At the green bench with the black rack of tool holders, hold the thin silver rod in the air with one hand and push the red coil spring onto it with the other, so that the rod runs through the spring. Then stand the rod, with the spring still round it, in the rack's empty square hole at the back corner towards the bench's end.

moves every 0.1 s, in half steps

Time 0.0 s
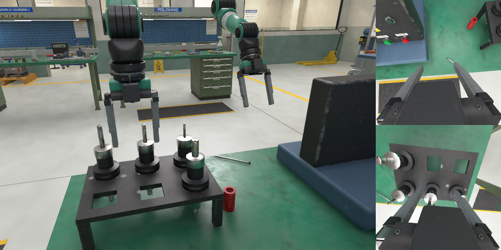C522 R469557372500600500403500476080e459453414 L557556437512588454403500476080e536477519

hold
R501500494498500498500
R503500485494500499497
R515504469483502495500e497532529 L497500494500504500500
R530508454470504491497e496552547 L495498483500508500496
R539506446461506485500e490568569 L491498473498514500500
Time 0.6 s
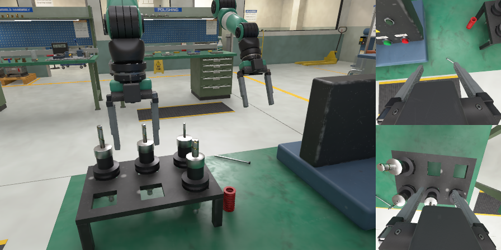C522 R471558368502600492403500477074e459457417 L557556436511588453403500477080e537477519

R539498446456510482497e485570576 L490498467498516500494
R532484454455512478500e479574587 L488498466498518500500
R526472465455512476495e473572596 L486498466498520500497
R521456484457508475500 L485496460496522501500
R521442504457502475496 L484494458496524501497
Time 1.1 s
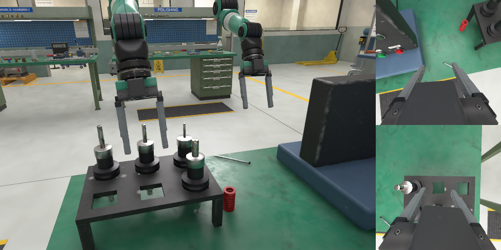C522 R477555359514592462402508482066e455471435 L554556429505587451400500490071e538479514

R526430534457492477500 L484494454496526501500
R535428561460480483496 L481494453496528499500
R544434584466468490500 L482494455494528499500
R552446594473460499500 L482494458494524499496
R556462598478454504500 L485494464494522501500
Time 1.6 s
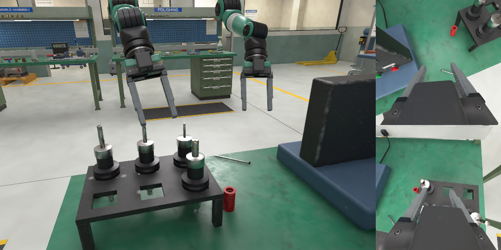C522 R485541371530577444407512466058e448480462 L551555420495585448400500509064e539480507

R558476597483452507495 L488494468496518501500
R556486596486450511500 L489494472496516501500
R556494596488450512500 L489496475496516499500
R554502594490450512500 L490496477496514499500
R552508594492450512496 L492496477496514499496
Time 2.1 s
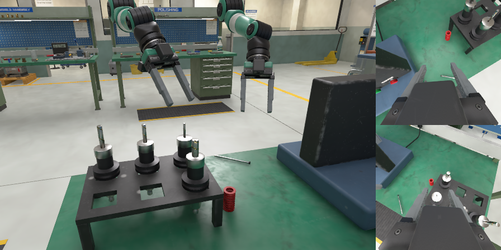C522 R496538390543574449423500436053e444481476 L548554414489584446402501521064e541481502

R548512595492452512500 L492496477496512501500
R546516597494452513500 L493496481498512500495
R542520598494450513500 L493494481498512500500
R541524600494450513496 L493494481496514499500
R537528603496450511500 L492496479496514499500
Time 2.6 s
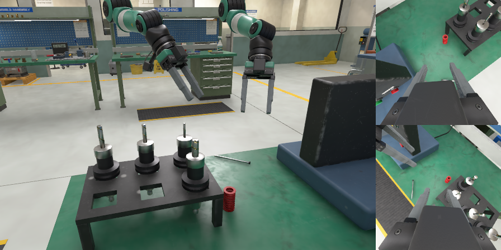C522 R506541410551577461449490414045e438480481 L546553410484583446404501529059e542481498

R534532608498450511500 L490496479496512501497
R531538612500450510500 L492494477496512501500
R528542619500450510495 L490494477496514501500
R523548628503452508500 L490494477494516499500
R516552635507454507496 L489492474494518499496
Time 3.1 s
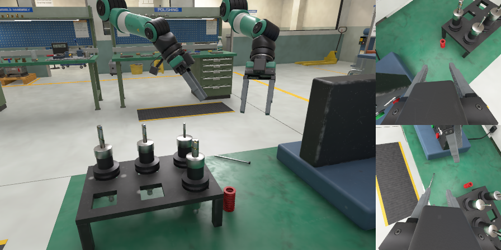C522 R512549433556580479482487402040e433479482 L545552405479581445408502538056e543481494

R511558638515464505500 L487492474494518499500
R507560637525478502500 L486490470492518499500
R504550611525490502500 L489492475494516499500
R500530569 L493496483
R499514531
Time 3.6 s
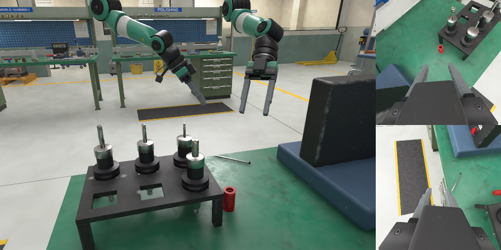C522 R514560457556583498498498400036e429479478 L542550400473579444413505549052e544481490

hold
hold
hold
B500500499
B503503490
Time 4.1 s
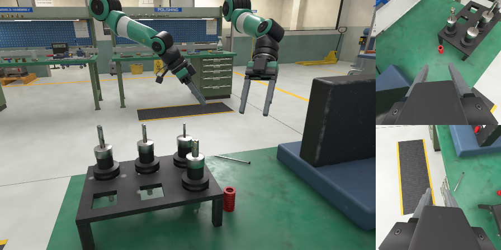C522 R514560458556583499499500400036e429479478 L542550400473578444413505549052e544481489

B508509476
B514515460
B518519446
B522522436
B524524430
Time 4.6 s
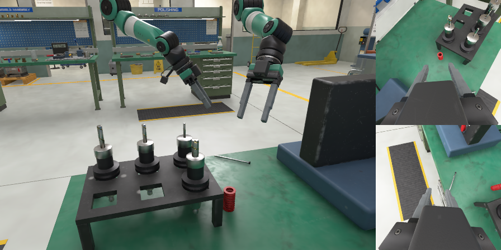C522 R518560450555583490483500401036e438479482 L537551388465579449422505562052e554481476

B524524429
B523523431
B521521438
B517518449
B512513463
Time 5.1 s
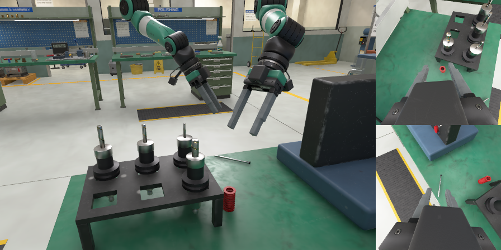C522 R524560436551583477460500408036e453479486 L527550371454579459439505579052e564481453

B507507479
hold
hold
hold
hold
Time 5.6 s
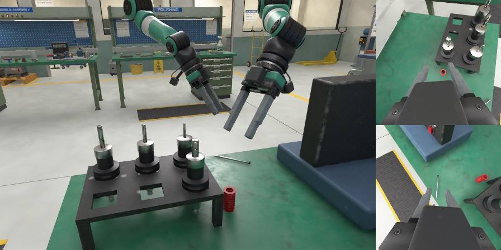C522 R524560434550583476457500410036e456479487 L525550369452578461442505581052e565481449

hold
R500504500 L500504500
R500514500e500514500 L500514500e500514500
R500530500e500532500 L500530500e500532500
R500548500e500548500 L500550500e500548500
R500564500e504556497 L500564500e499554496
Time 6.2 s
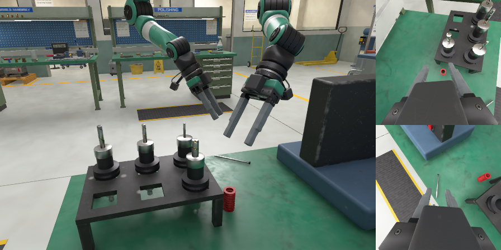C522 R524566434550583476457500410036e456483486 L525556369452578461442505581052e565484449

R500566500e504556497 L500566500e499556496
R500562500e504556497 L500562500e500556498
R500558500e502556500 L500558500e500556500
R500554500e500556500 L500554500e500556500
R500552500e500556500 L500552500e500556502
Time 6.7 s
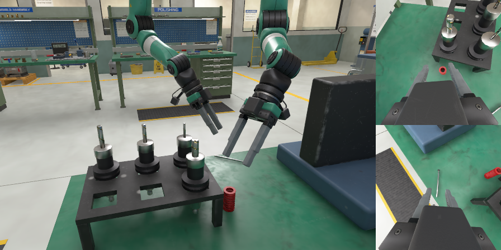C522 R524578434551583476457500410036e456494486 L525569368452578461442505581052e564496448

R500544500e497554505 L500542500e501556504
R500528500e495540505 L500528500e501542504
hold
hold
hold
hold
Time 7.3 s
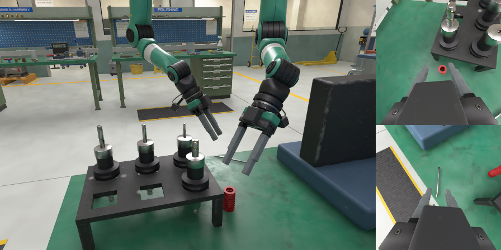C522 R524583434550583476457500410036e455502487 L525573368452579461442505581052e565503449

L494516501502492502500
L488530500506482501500
L484540501509474503500
L484542499509474503500
L488544500507480503500
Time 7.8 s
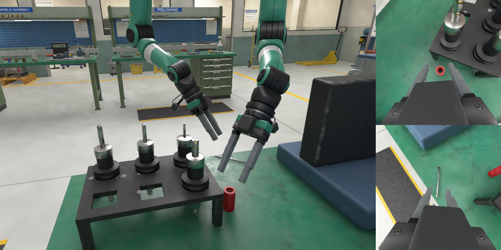C522 R524583434550583476457500410036e456502487 L523579368456580458431501573052e564503448

L494542501
L498534502
L500524500
L500514500
hold
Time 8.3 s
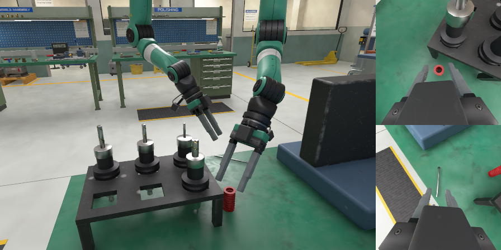C522 R524583433550583476457500410036e456502487 L522585369457580458429500571052e563503444

hold
hold
L500514500500502498496
L500528500
L500534500
L500530502
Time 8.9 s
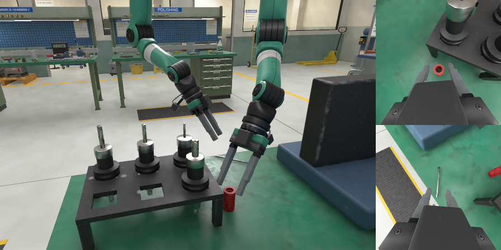C522 R524583433550583476457500410036e456502487 L522588369458580458430500571048e562502442

L500520500
hold
L500504500
L500500500498500500460
L500500500500500500460
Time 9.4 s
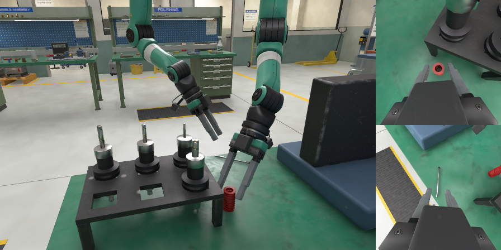C522 R524583434550583476457500410036e456502487 L522591369458580458430500571048e561502439

L500500500500500500460
L500500500500500500463
hold
hold
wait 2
L500476500
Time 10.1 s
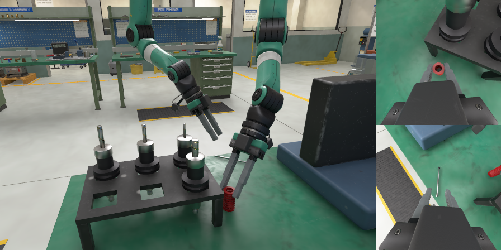C522 R524583434550583476457500410036e456502487 L522591369458580457430501571030e561502440

L504452499498498500500
R500502500 L523436494486496502500
R500506500 L543434488472496503500
R502508500 L545446488467506498500
R502510500 L531458492470520491500
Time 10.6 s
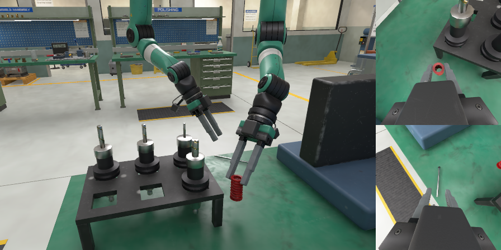C522 R524583434551583476457500410036e456502486 L527580367457575449429508570030e565503450

R500508498 L510476500481532483500
R500508498 L495492507492538479500
R500508500 L488504512500540478500
R502510500 L485510517506540477500
R502514500 L489516520511534480500
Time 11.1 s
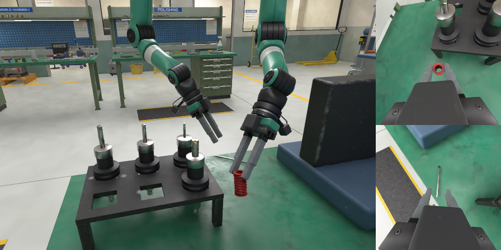C522 R524585433550583476457500410036e457502485 L527578369455577455451521584030e565503450

R502516500 L496516521513524483500
R500516500 L506510513509502496500
R500514500 L513500502504482509500
R502510500 L517492495499466518500
R502510500 L516486489498460521500
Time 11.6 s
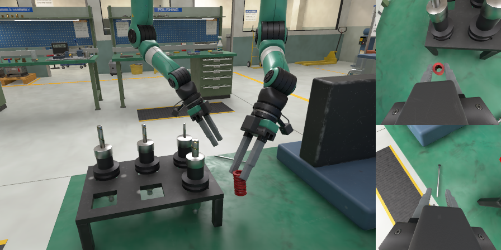C522 R524588433550583476457500410036e458502484 L528580371456580459452517586030e565503450

R502508500 L512484488500458522500
R500510500 L502486487504460522500
R500510500 L474494490515468516500
R500512500 L450502495524480508500
R498522500 L453504496523492504500
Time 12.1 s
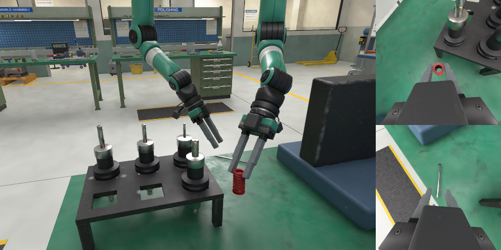C522 R525590433550583476457500410036e459502483 L526578369457577453430505572030e565503451

R500530500 L469504499514498501500
R500530500
R500522500
R500514500
hold
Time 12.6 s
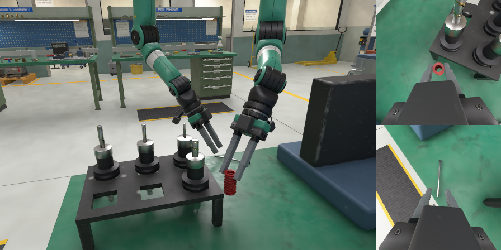C522 R525595433551583476457500410036e461503481 L522578369457580458430500571030e564503448

hold
hold
hold
R500514500500500498494
R502526500500498498500
R502532500
